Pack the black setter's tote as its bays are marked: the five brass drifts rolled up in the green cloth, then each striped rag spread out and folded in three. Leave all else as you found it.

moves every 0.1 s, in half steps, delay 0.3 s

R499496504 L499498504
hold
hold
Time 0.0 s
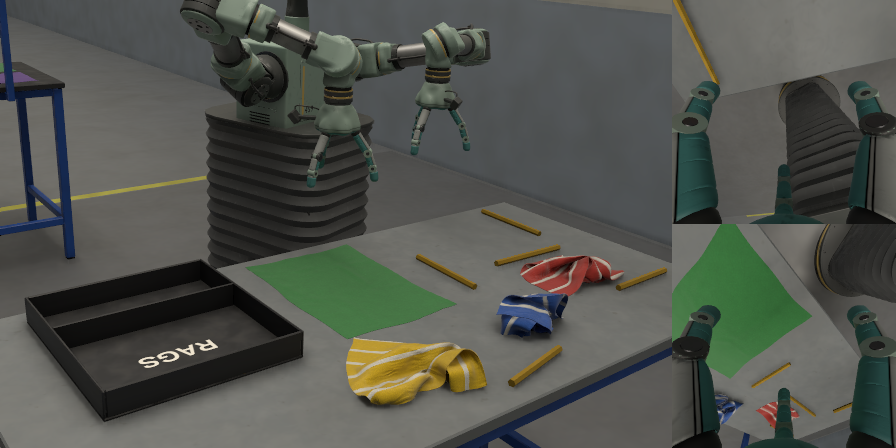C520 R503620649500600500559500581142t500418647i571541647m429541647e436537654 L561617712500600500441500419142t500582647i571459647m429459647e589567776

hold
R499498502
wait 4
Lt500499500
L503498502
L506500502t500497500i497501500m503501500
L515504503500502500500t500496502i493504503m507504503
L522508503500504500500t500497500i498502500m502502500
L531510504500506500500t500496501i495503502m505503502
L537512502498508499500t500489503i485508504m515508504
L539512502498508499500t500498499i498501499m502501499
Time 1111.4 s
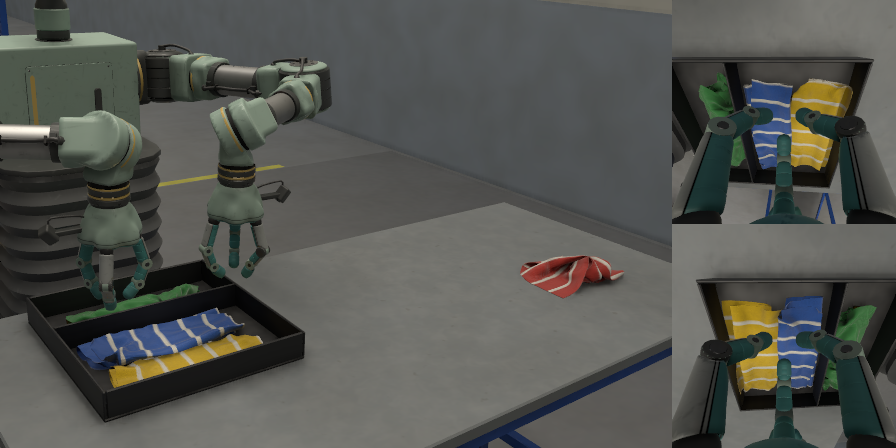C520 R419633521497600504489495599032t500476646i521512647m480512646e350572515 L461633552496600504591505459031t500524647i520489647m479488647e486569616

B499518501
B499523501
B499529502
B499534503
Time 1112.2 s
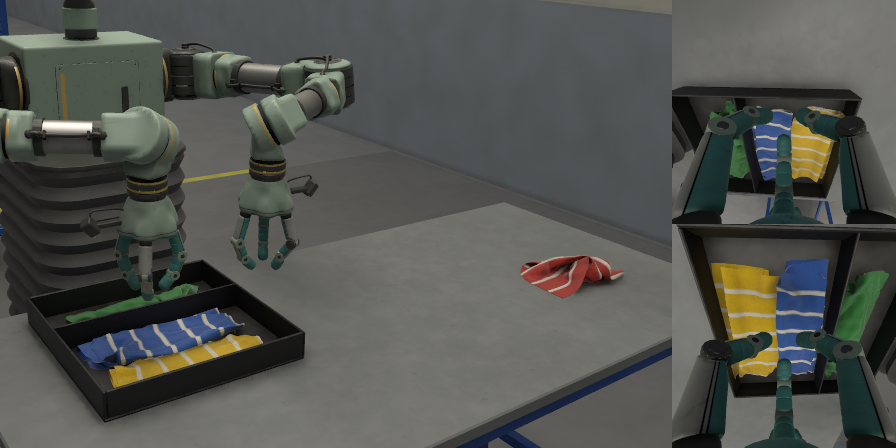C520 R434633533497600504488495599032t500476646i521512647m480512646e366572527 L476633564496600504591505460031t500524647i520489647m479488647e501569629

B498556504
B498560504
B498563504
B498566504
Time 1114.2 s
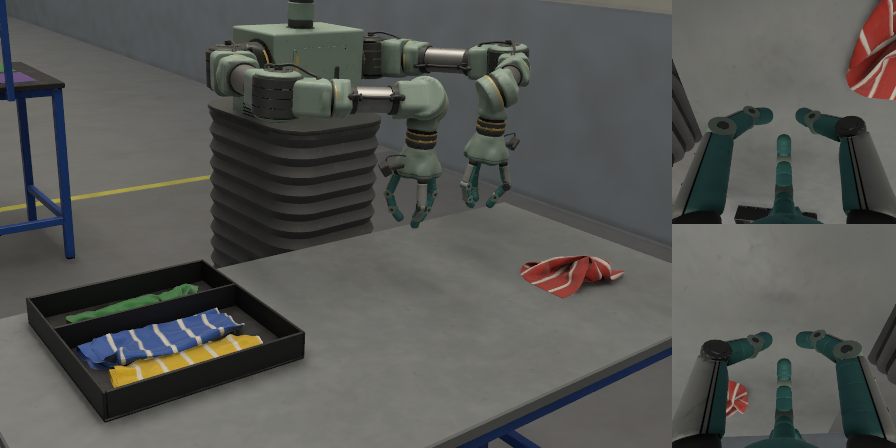C520 R544633624496600504483496598032t500476646i521512647m480512646e473572611 L584633658496600504594505465031t500524647i520489647m479488647e602569721

B499537502
B499531502
B499526502
B499521502
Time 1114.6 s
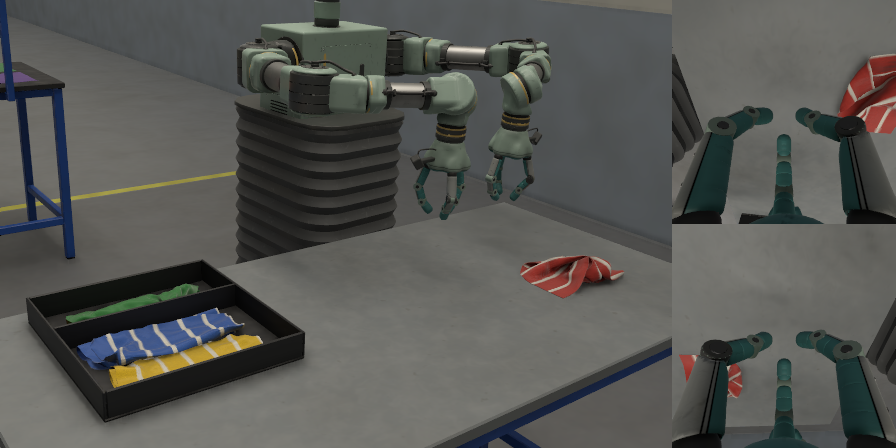C520 R559633637496600504482496598032t500476646i521512647m480512646e489572625 L599633671496600504594505466031t500524647i520489647m479488647e617569736

B499515501
B500509500
hold
hold
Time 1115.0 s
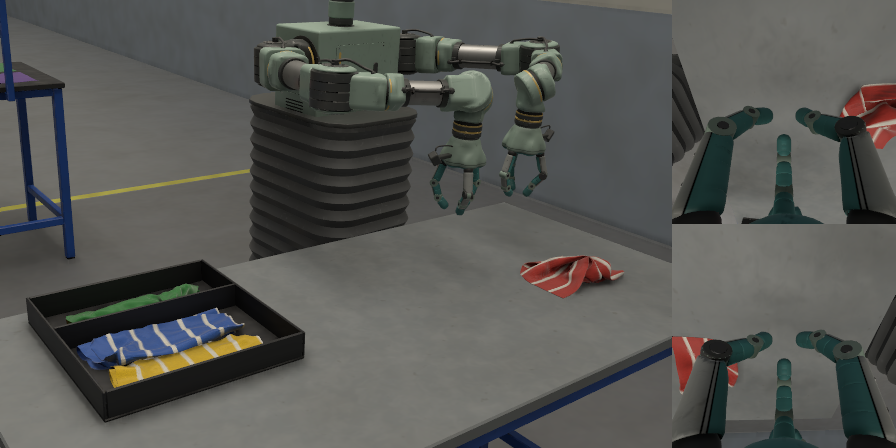C520 R568633645496600504481496598032t500476646i521512647m480512646e499572633 L607633679496600504594505467031t500524647i520489647m479488647e626569744

hold
hold
hold
hold
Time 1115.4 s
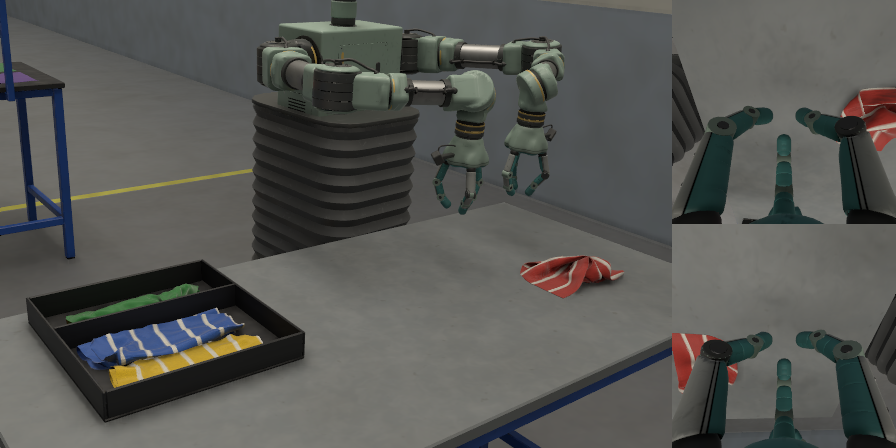C520 R568633645496600504481495598032t500476646i521512647m480512646e500572635 L608633680496600504594505467031t500524647i520489647m479488647e628569746

hold
hold
hold
B500501501
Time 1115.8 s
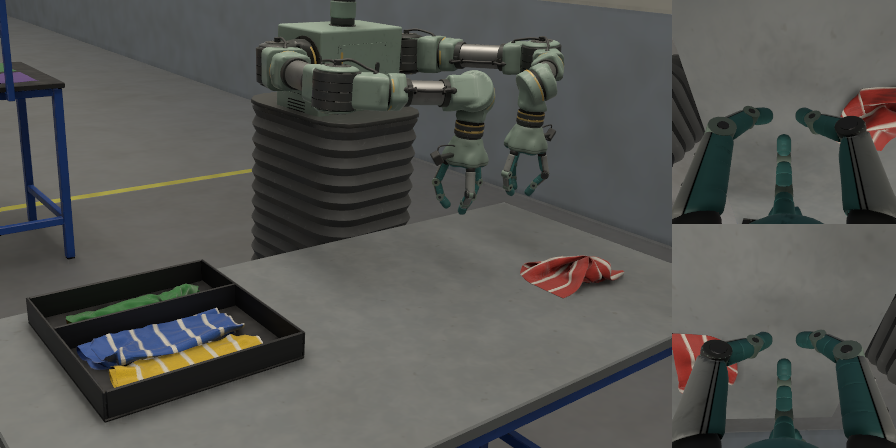C520 R568633646496600504481495598032t500476646i521512647m480512646e500572635 L608633680496600504594505466031t500524647i520489647m479488647e628569746

B503508507
B509521519
B514535531
B517546540
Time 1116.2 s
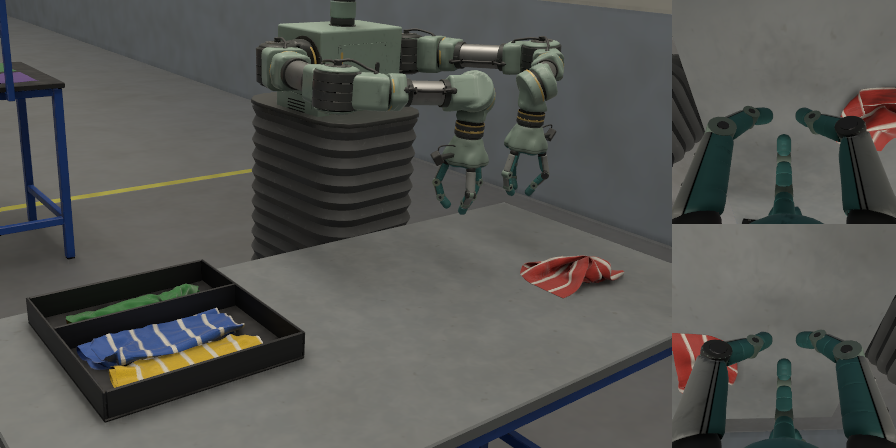C520 R569633646496600504481495598032t500476646i521512647m480512646e501572635 L608633680496600504594505467031t500524647i520489647m479488647e628569746

B519553546
B520556548
B520554547
B518548542
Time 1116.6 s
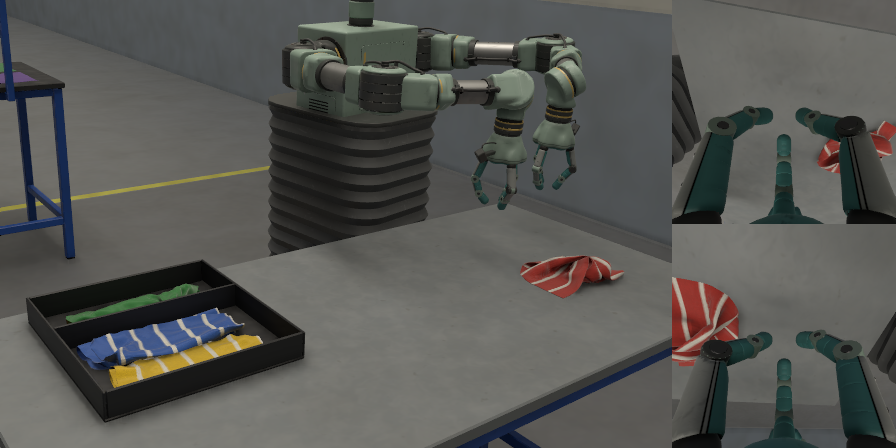C520 R596634659496600504471495596032t500476646i521512647m480512646e526572641 L632634697496600504597505476031t500524647i520489647m479488647e642569762

B514538534
B509526524
B505512512
hold
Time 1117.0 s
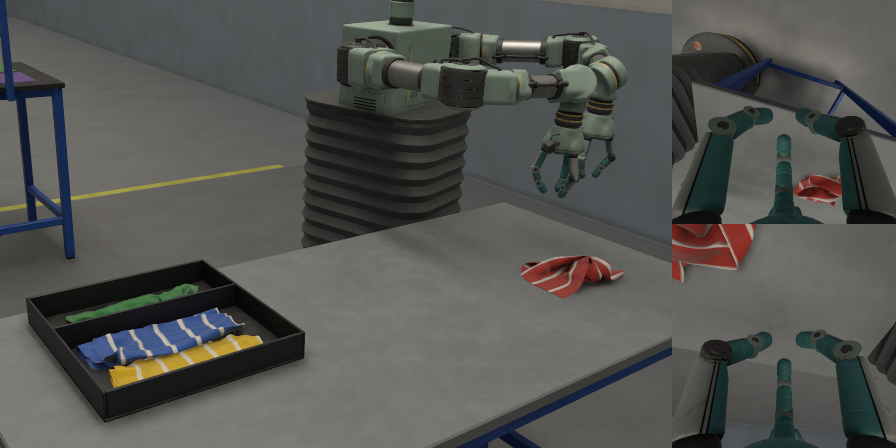C520 R632633683495600503459496591032t500476646i521512647m480512646e564572654 L662634726495600503599506489031t500524647i520489647m479488647e663569791

hold
hold
hold
hold
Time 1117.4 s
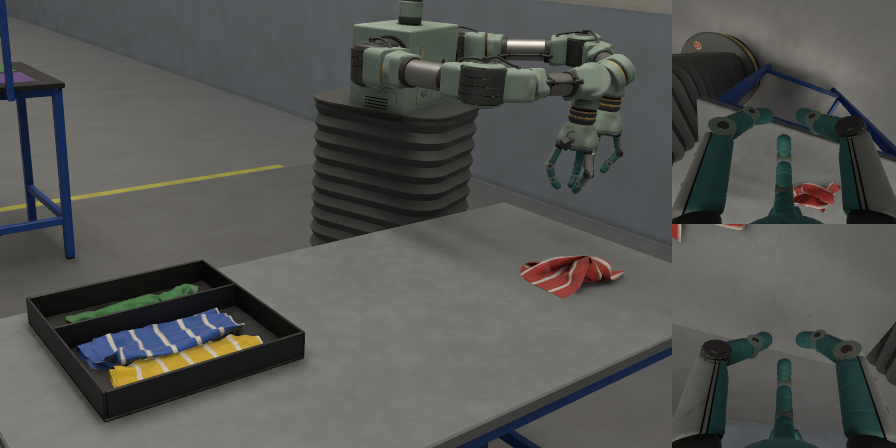C520 R638633688495600503456496590032t500476646i521512647m480512646e575572659 L667633732495600503600505493031t500524647i520489647m479488647e669568800

hold
hold
hold
hold
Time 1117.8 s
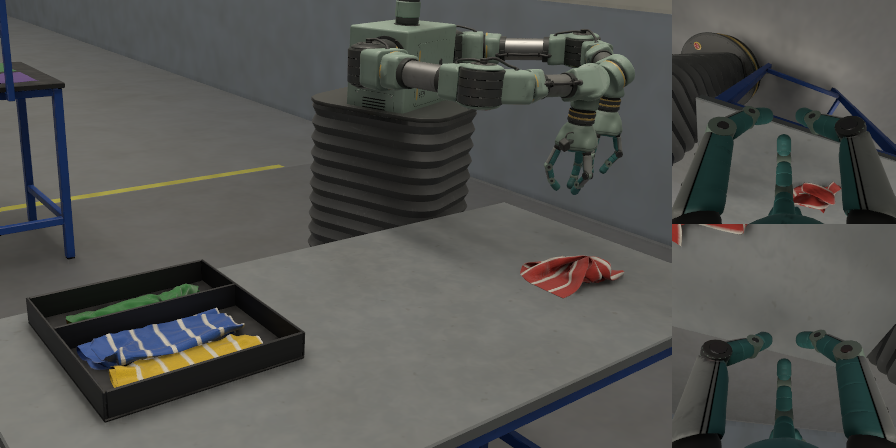C520 R638633688495600503456495590032t500476646i521512647m480512646e575572659 L667633731495600503600505493031t500524647i520489647m479488647e669569800

hold
hold
hold
R498498496500498500500
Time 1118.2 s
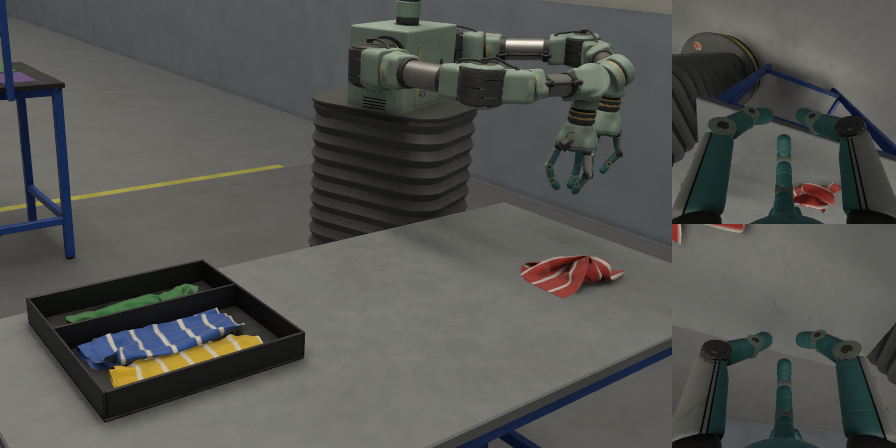C520 R638633688495600503456495590032t500476646i521512647m480512646e576572659 L667633731495600503600505492031t500524647i520489647m479488647e669569800

R493498488500494500500
R490498472500486500500
R485498457499478497500t500499500
R482498443499470497500
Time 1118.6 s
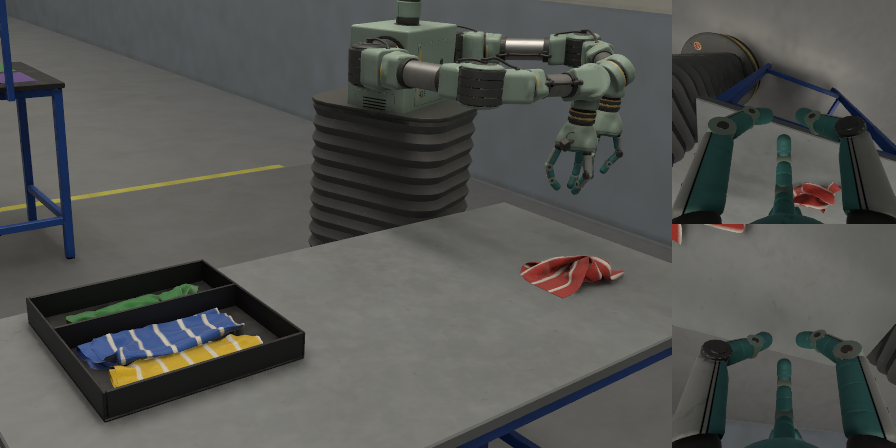C520 R638633687495600503456495590032t500476646i521512647m480512646e576572659 L667633732495600503600505493031t500524647i520489647m479488647e669569800

R479498434499466497500
R477498425499464497500
R476498423499462497500
R476498423499462497500
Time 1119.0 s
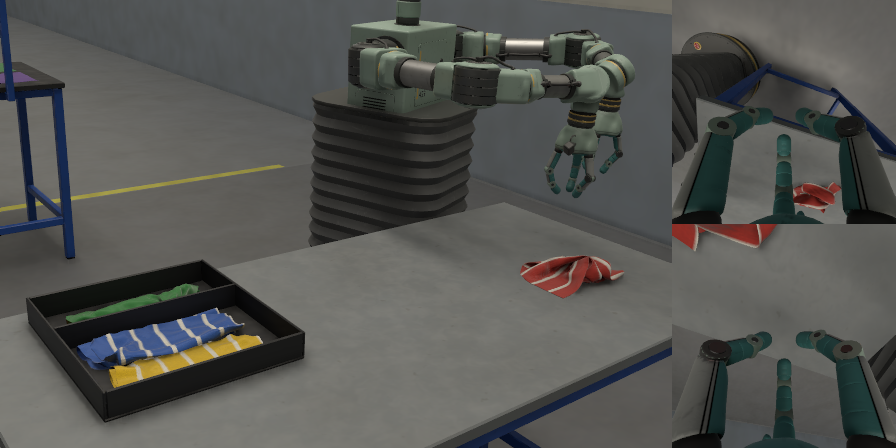C520 R636634679496600502443496582032t500476646i521512647m480512646e571571656 L667633731495600503600505492031t500524647i520489647m479488647e669569800

R475500424499460497500
R476500423499460497500
R476498423499460497500i501500500m499500500
R476498423499462497500
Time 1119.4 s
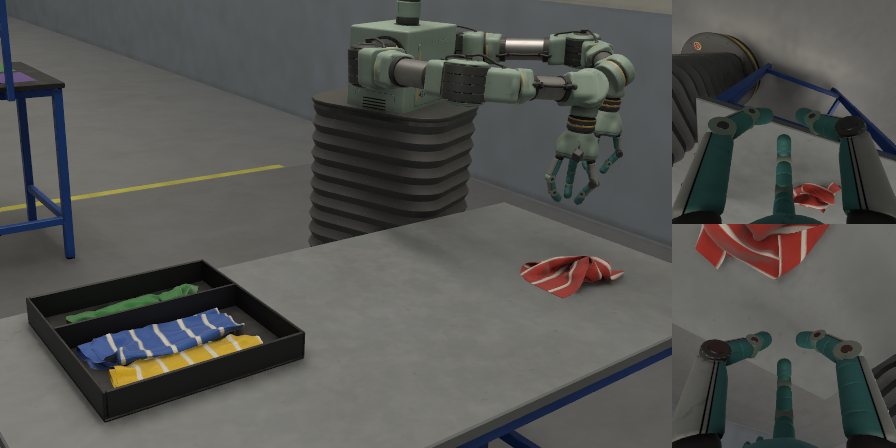C520 R632634666497600501426497568032t500476646i521512647m480512646e565569652 L667633731495600503600505492031t500524647i520489647m479488647e669569800

R476498423499462497500
R476500423498462499500
R475500424498460499500
R477500425499460497500
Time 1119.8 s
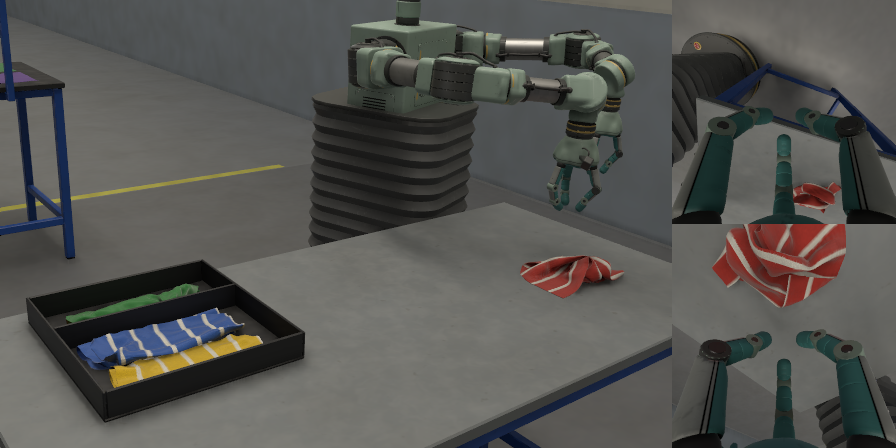C520 R629634653498600501413498550033t500476646i521512647m479512647e559568650 L667633731495600503600505493031t500524647i520489647m479488647e669569800

R477500425499460497500
R477504425499460497500
R479508426499460497500t500499500i500501500
R480514432498458499500
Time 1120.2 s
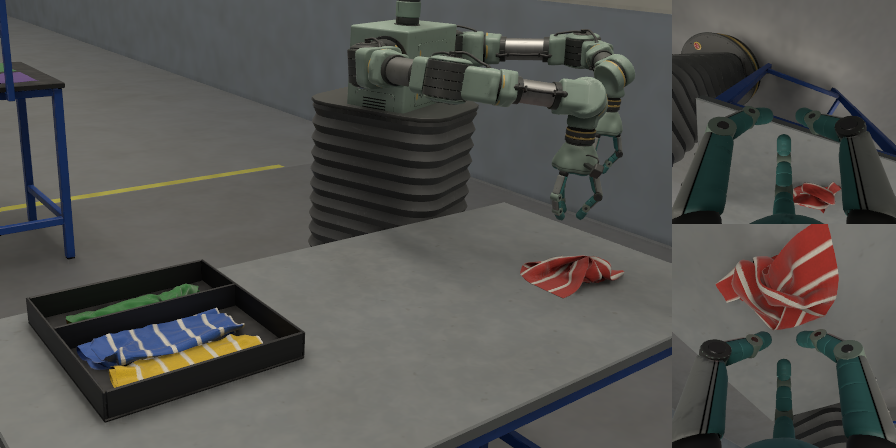C520 R626635642499600501405499532033t500476646i522512647m479512647e556568648 L667633731495600503600505493031t500524647i520489647m479488647e669569800

R482518436498458499500
R483522441498456499500
R485526442498456499500
R484528444498456499500
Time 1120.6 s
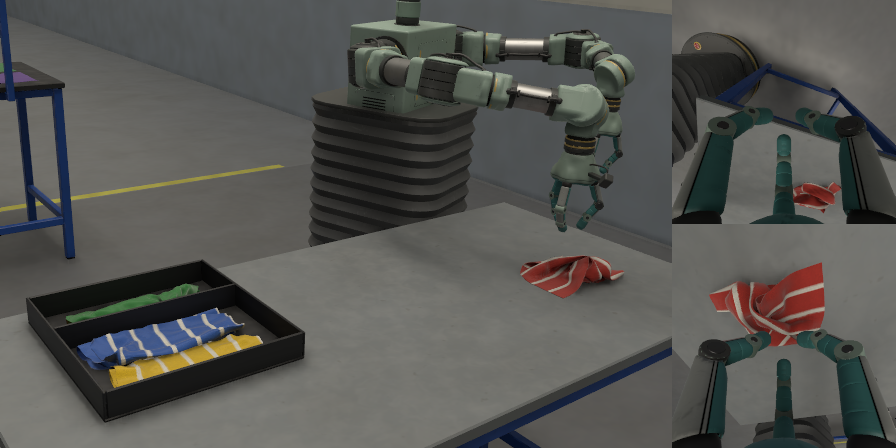C520 R623636630500600501400500510034t500475646i521513647m479512647e554568647 L667633731495600503600505493031t500524647i520489647m479488647e669569800

R485528445498456499500
R487526451500460500500
R490524457499464502500
R492516468500474500500
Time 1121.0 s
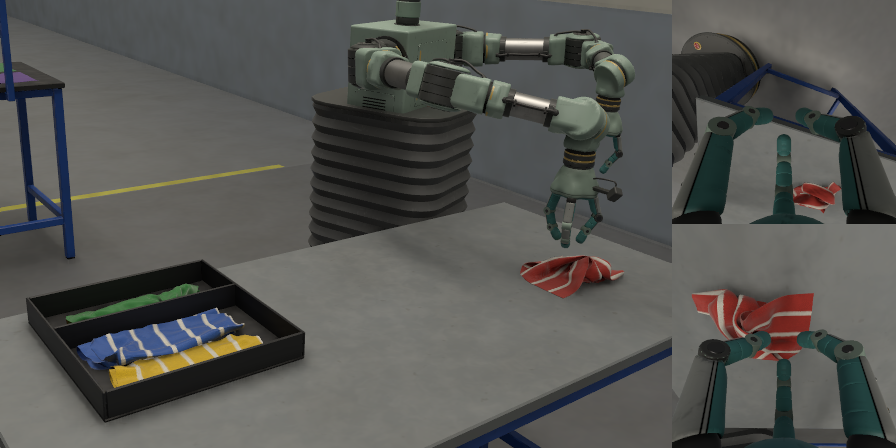C520 R620641620500600500401500485034t500475646i521513647m479512647e555571648 L667633731495600503600505493031t500524647i520489647m479488647e669569800

R494510480498482499500
R494504491498490499500
hold
hold
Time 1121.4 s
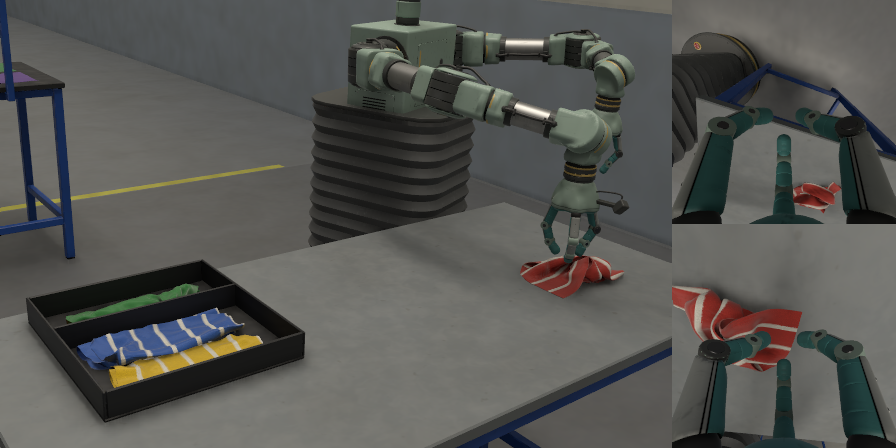C520 R619645612500600501406500467034t500475646i521513647m479512647e559574649 L667633731495600503600505492031t500524647i520489647m479488647e669569800

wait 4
R498496506
hold
R498494506
hold
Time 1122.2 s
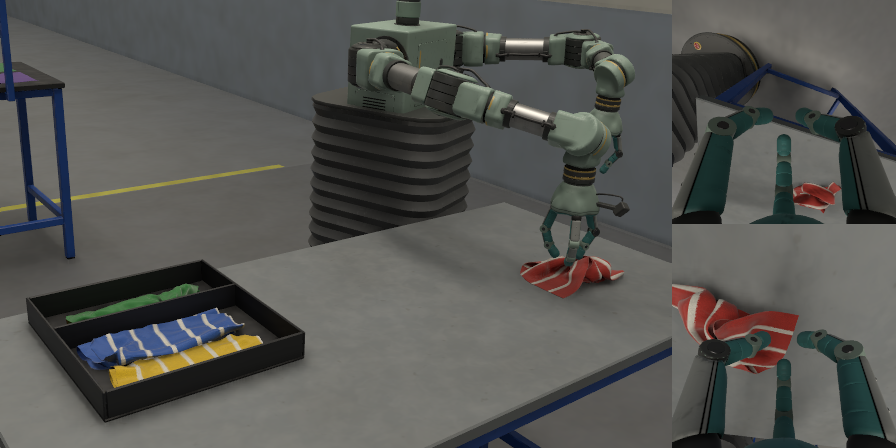C520 R619646611500600500407500464034t500475646i521513647m479512647e559575649 L667633731495600503600505493031t500524647i520489647m479488647e669569800

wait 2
R497500505
R498506506
R499516509
R501524510
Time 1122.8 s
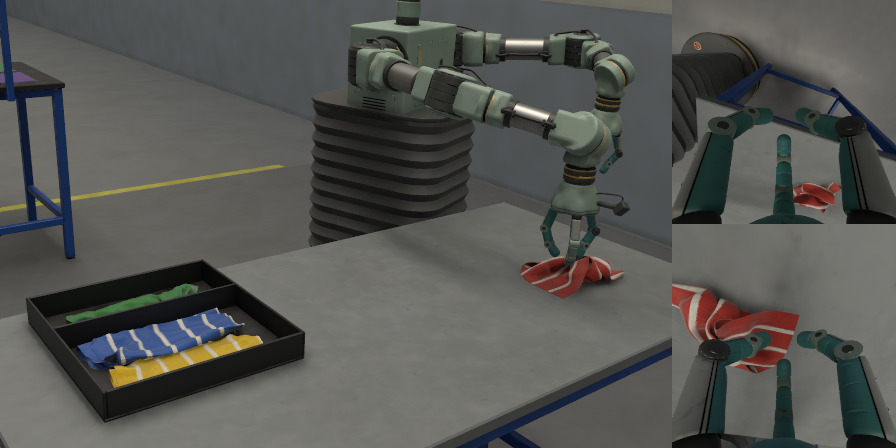C520 R619646611500600500407500464034t500475646i521513647m479512647e559575649 L667633731495600503600505492031t500524647i520489647m479488647e669569800

R502534511
R502542511
R501546513
R501546510
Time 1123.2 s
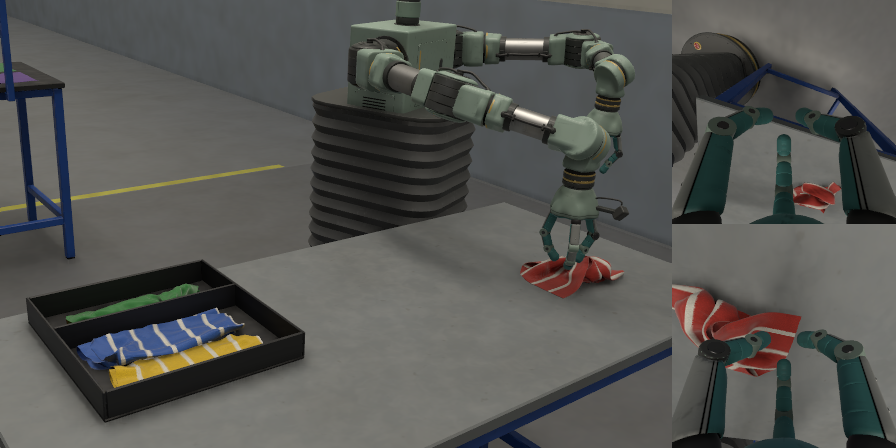C520 R619650612500600500407500464034t500475646i521513647m479512647e559577649 L667633731495600503600505492031t500524647i520489647m479488647e669569800

R499544509
R498538506
R498528506499498502500
R498516506
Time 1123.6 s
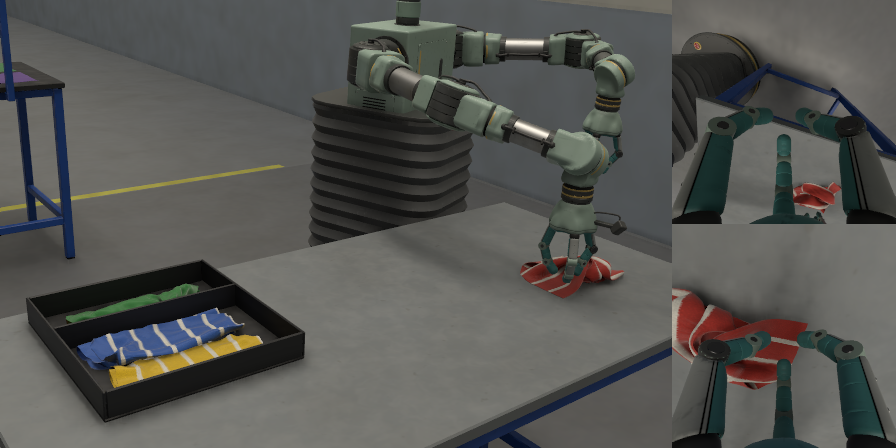C520 R620657613500600500407500464034t500475646i521513647m479512647e560581650 L667633731495600503600505492031t500524647i520489647m479488647e669569800

R497508505
hold
hold
hold
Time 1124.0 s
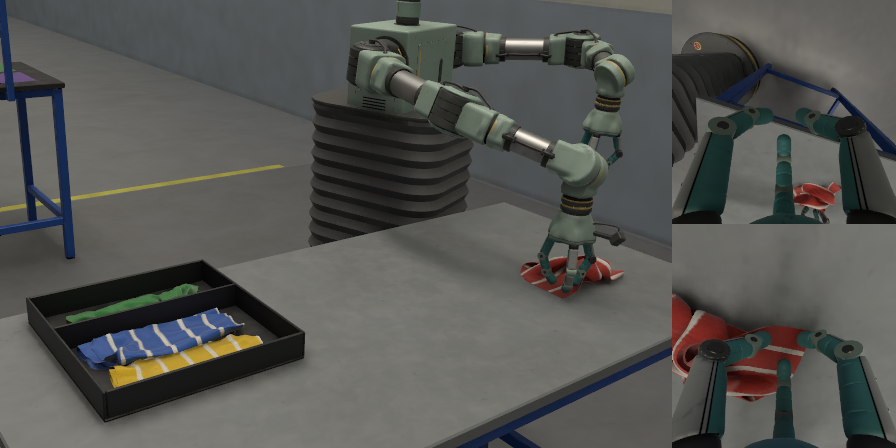C520 R620662613500600500407500463034t500475646i521513647m479512647e562584651 L667633731495600503600505492031t500524647i520489647m479488647e669569800

hold
R498498503
R498502503
R498504506
R498506506
R497506505
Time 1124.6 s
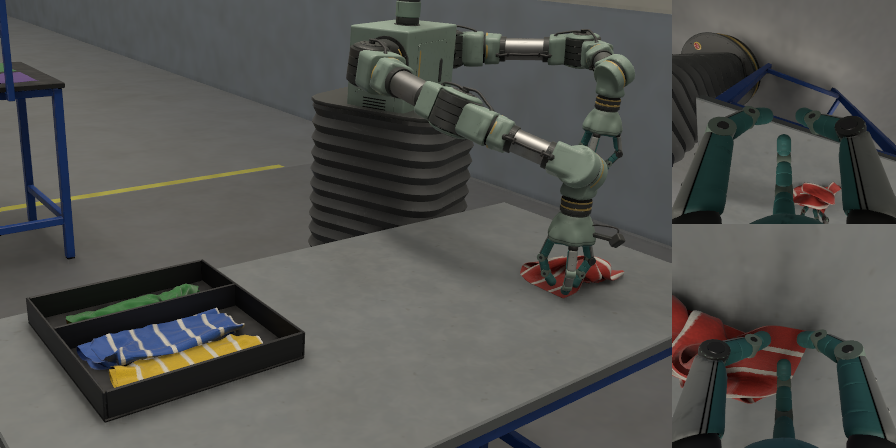C520 R620662613499600500407499463034t500475646i521513647m479512647e562585652 L667633731495600503600505492031t500524647i520489647m479488647e669569800

R497506505t500503500i497497500m504498500
Rt500504500i496497500
hold
Rt500504500i496498500m504498500
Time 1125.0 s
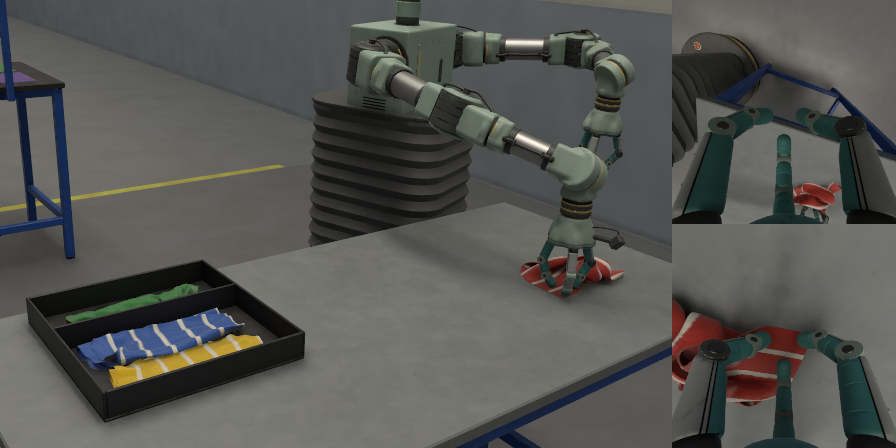C520 R620663613500600500407500463034t500475646i521513646m479512646e563586652 L667633731495600503600505493031t500524647i520489647m479488647e669569800

Rt500504501i497498501
Ri497498501m503498501
Rt500504501i497498501m503498501
Rt500504500i496497500m504498500
